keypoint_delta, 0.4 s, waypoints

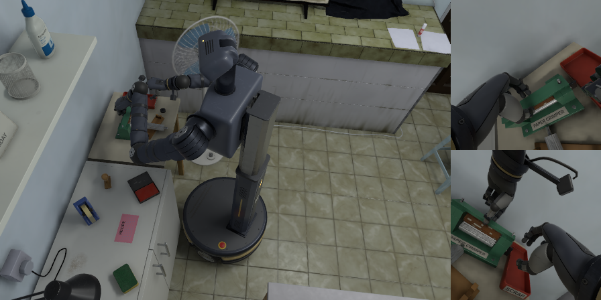R -357 1301 1248, -54 84 5, -83 -55 8, 39, tips 15 20 124, 24 74 125, 6 74 125, -10 41 66, -21 39 59. L -445 1316 1137, 1 100 0, 100 -1 -10, 27, tips 15 -25 124, 24 -67 125, 6 -68 125, -10 -40 66, -21 -39 60. Base. Camera 1418, 3 82 57, 100 -4 0

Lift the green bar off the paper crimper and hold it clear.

R497502501489496500499498499t500500500m500501500r500500500l500500499 L500507500480500502519500499t503471490i498514496m499513495r500500497l500500497
